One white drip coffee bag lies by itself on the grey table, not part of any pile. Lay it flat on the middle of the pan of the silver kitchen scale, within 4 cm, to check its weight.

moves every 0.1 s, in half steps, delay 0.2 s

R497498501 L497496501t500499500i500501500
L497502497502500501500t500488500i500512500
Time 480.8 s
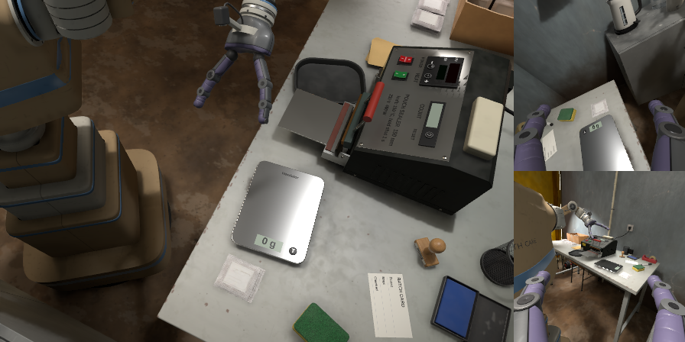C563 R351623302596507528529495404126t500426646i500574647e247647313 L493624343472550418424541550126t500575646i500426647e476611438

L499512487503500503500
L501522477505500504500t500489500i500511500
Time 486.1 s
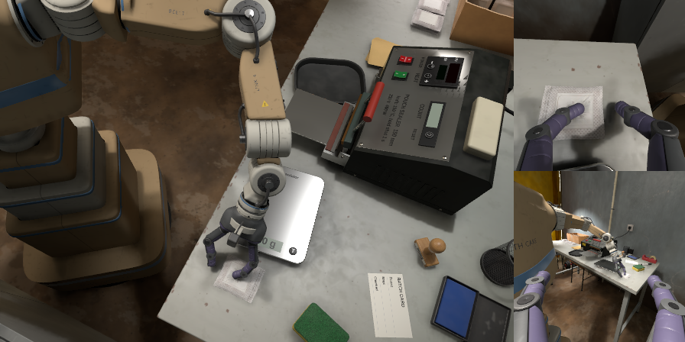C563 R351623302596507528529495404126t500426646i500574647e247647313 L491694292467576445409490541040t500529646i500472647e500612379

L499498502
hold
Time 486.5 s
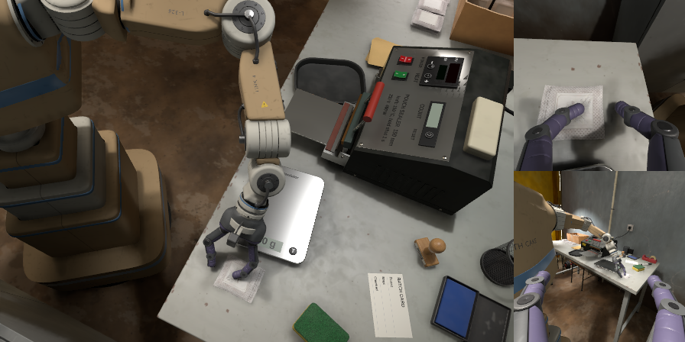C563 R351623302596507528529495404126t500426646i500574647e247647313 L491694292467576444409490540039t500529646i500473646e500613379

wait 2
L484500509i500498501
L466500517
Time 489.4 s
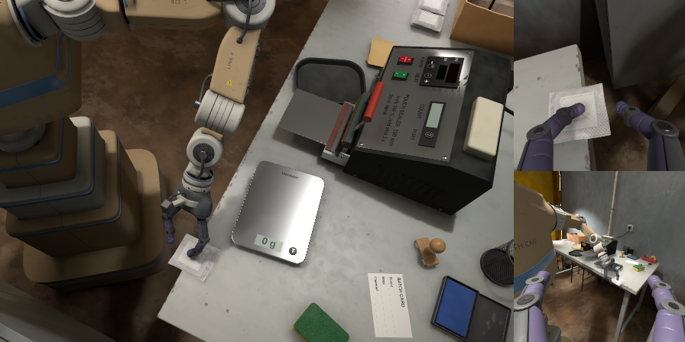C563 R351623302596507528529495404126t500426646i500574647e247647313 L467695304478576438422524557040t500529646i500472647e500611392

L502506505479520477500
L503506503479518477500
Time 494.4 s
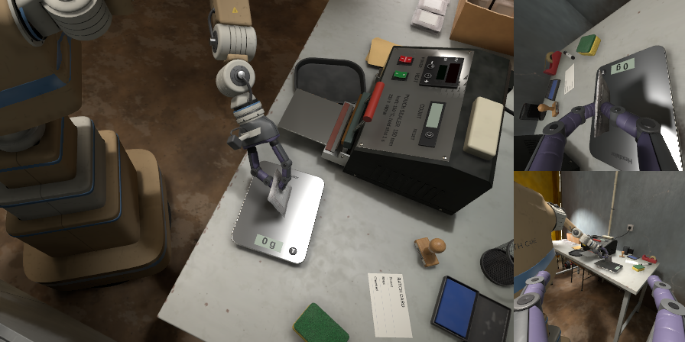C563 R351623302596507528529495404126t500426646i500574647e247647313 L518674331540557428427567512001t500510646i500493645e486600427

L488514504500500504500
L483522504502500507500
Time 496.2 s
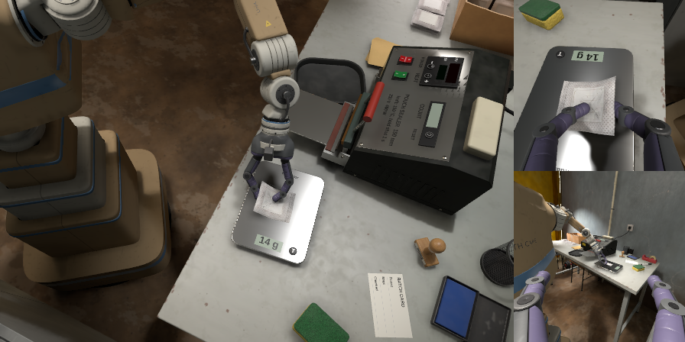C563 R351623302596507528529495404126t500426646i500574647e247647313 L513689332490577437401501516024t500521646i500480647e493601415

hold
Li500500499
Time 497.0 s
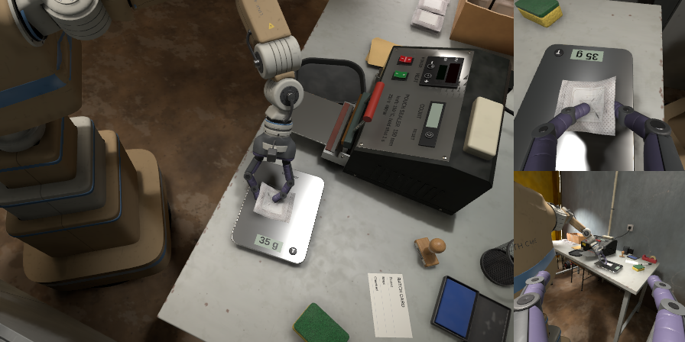C563 R351623302596507528529495404126t500426646i500574647e247647313 L513690332490577436401500516024t500521646i500480646e493602414

hold
Lt500512500i500487500
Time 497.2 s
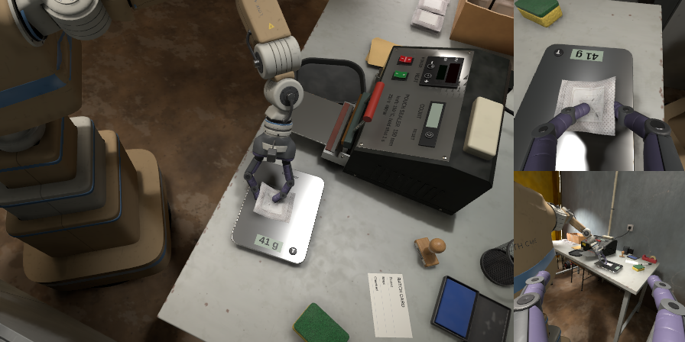C563 R351623302596507528529495404126t500426646i500574647e247647313 L513690332490577436401500516024t500520646i500480647e493602414

Lt500521500i500474499
Li500472498
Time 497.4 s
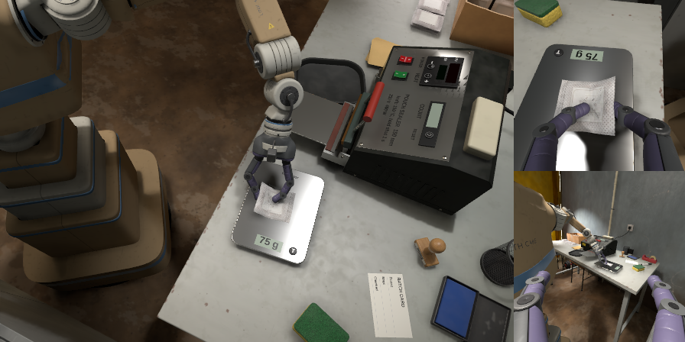C563 R351623302596507528529495404126t500426646i500574647e247647313 L513690332490577436401500516024t500520646i500480647e493602414

Li500476498
Li500485498
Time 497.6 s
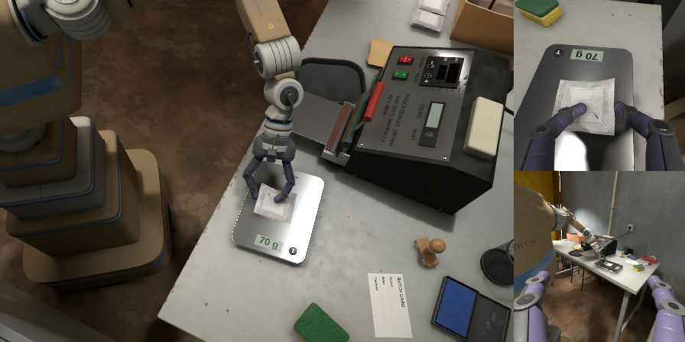C563 R351623302596507528529495404126t500426646i500574647e247647313 L513690332490577436401500516052t500534647i500466647e493602414

Li500500501
Li500508501
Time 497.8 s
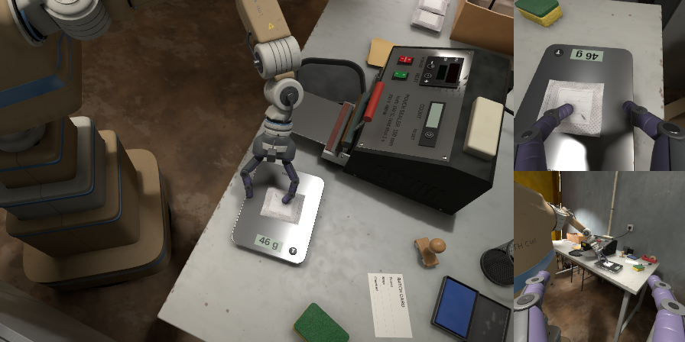C563 R351623302596507528529495404126t500426646i500574647e247647313 L513690332490577436401500516072t500541646i500452646e493602414

hold
L497486503t500496500i500505501
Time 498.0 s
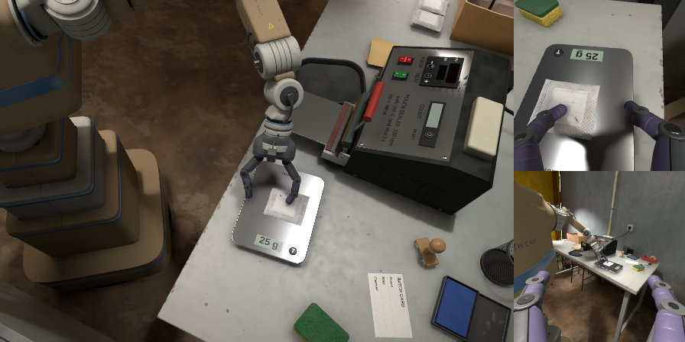C563 R351623302596507528529495404126t500426646i500574647e247647313 L513690332490577436401500516072t500541646i500452646e493602414

L498472506t500501500i500503501
L500452511t500502500i500501500e488490525
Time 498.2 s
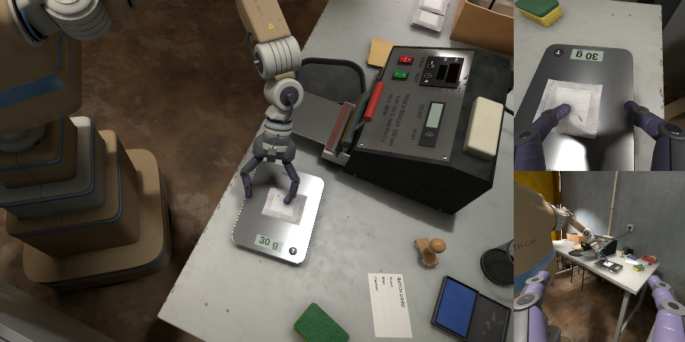C563 R351623302596507528529495404126t500426646i500574647e247647313 L513690332490577436401500516068t500541646i500456646e493601415

L501432520t500505500i500499500
L502424527t500506500i500496500
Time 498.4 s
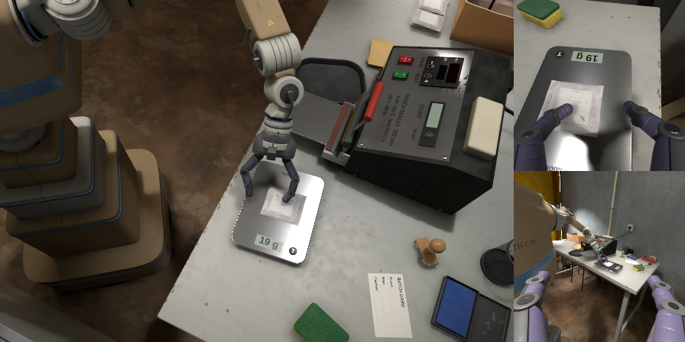C563 R351623302596507528529495404126t500426646i500574647e247647313 L513686333490577437401500516066t500540646i500457647e492600418

L504430529t500505500
L501444524
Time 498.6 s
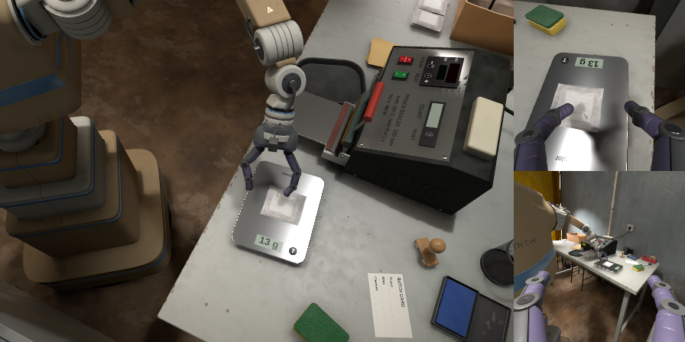C563 R351623302596507528529495404126t500426646i500574647e246646313 L514678335490576436401500515069t500543646i500457647e489597422

L500462517
L499478513
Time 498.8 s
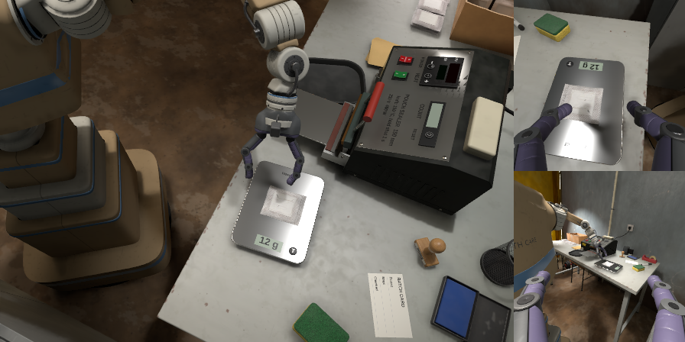C563 R351623302596507528529495404126t500426646i500574647e247646313 L514671338490577436401500515075t500546646i500454647e487595424

L500490506
hold
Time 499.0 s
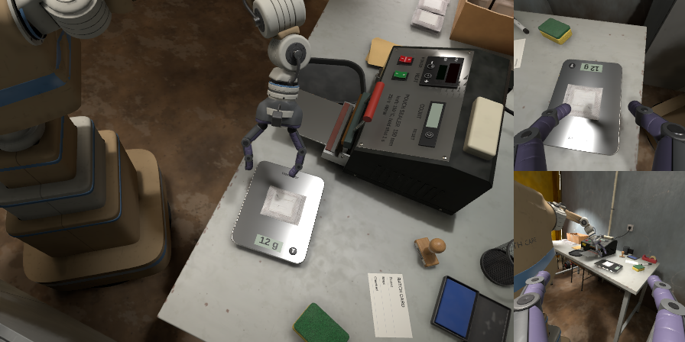C563 R351623302596507528529495404126t500426646i500574647e247646313 L514668339490577436401500516076t500547646i500454647e486594425

hold
hold
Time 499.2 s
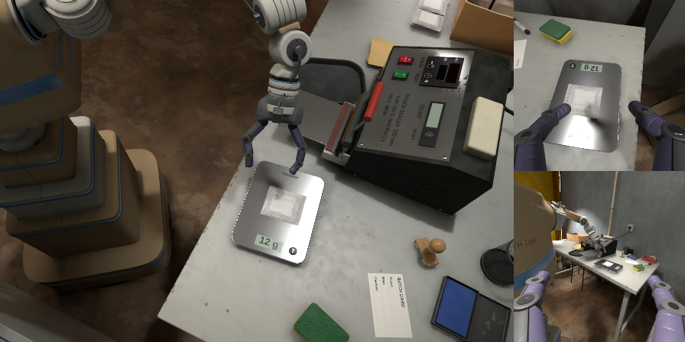C563 R351623302596507528529495404126t500426646i500574647e247646313 L515667340490577436401500516076t500547646i500454647e486594425

hold
hold
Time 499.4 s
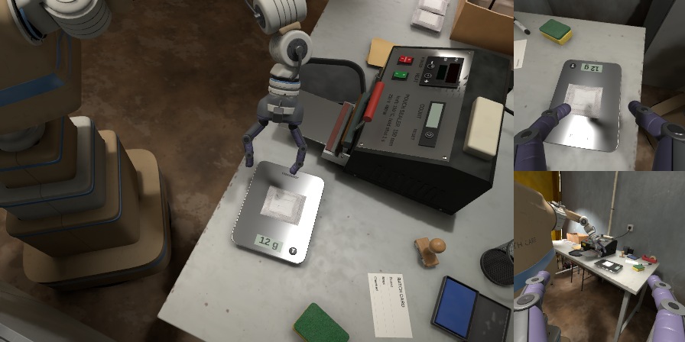C563 R351623302596507528529495404126t500426646i500574647e247646313 L515667340490577436401500516076t500547646i500454647e486594425

hold
hold
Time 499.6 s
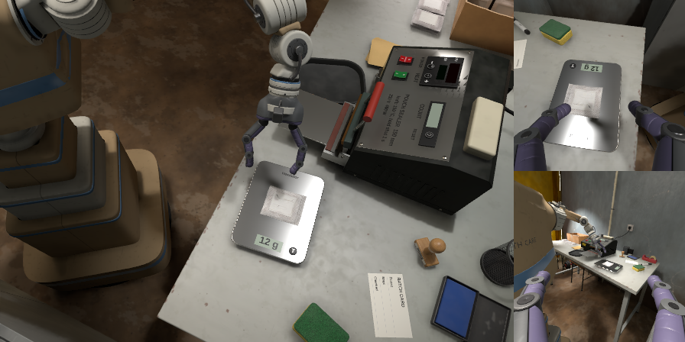C563 R351623302596507528529495404126t500426646i500574647e247646313 L515667340490577436401500516076t500547646i500454647e486594425

hold
hold
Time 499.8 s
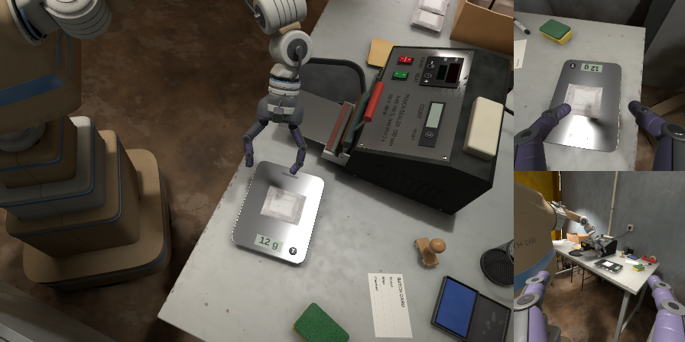C563 R351623302596507528529495404126t500426646i500574647e247646313 L515667340490577436401500516076t500547646i500454647e486594425

hold
hold
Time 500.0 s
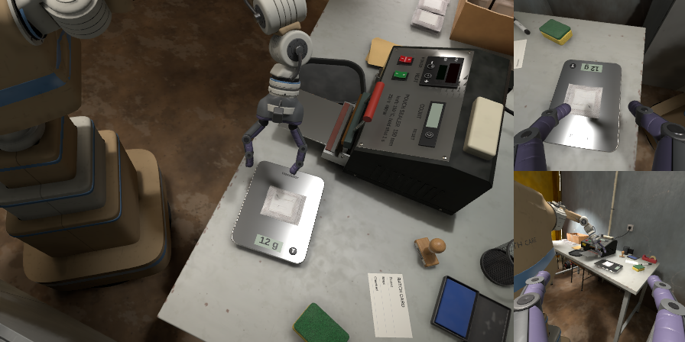C563 R351623302596507528529495404126t500426646i500574647e247646313 L515667340490577436401500516076t500547646i500454647e486594425

done
